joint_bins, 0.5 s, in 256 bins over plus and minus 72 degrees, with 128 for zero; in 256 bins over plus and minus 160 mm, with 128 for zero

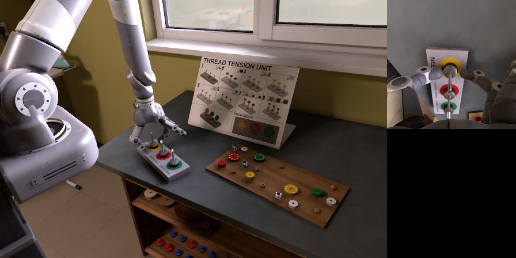R joints -10 43 12 126 -39 16 57, 441 148 796, 0 0 -100, 99 -13 0, 36, tips 0 -31 158, 30 124 158, 0 28 160, -30 122 160. Torso joints 801. Camera -31 -678 1406, 54 66 -51, 74 -67 -9

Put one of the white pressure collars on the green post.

129 127 129 128 128 129 127 63 128 128 128 128 128 128 128 128 128 128 129 127 128
